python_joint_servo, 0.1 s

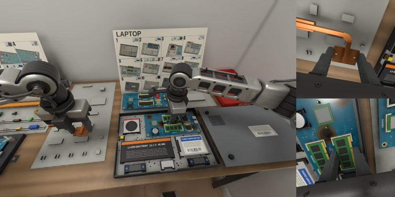R joints 67 39 -79 108 73 -93 -22, 404 -134 29, 0 0 -100, 100 0 0, 29. L joints 85 57 -91 127 -95 88 -110, 346 198 83, 0 0 -100, 1 -100 0, 48. Torso joints 367. Base. Head -6 46. Camera 120 -8 442, 69 -7 -72, -10 -100 0
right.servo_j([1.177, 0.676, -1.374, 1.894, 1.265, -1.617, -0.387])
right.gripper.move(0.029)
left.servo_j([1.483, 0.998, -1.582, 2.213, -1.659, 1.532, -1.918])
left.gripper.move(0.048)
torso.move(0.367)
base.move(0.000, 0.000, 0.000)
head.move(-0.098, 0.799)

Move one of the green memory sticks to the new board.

right.servo_j([1.204, 0.673, -1.352, 1.903, 1.298, -1.650, -0.379])
right.gripper.move(0.024)
left.servo_j([1.483, 0.997, -1.582, 2.214, -1.660, 1.533, -1.917])
left.gripper.move(0.042)
head.move(-0.097, 0.798)
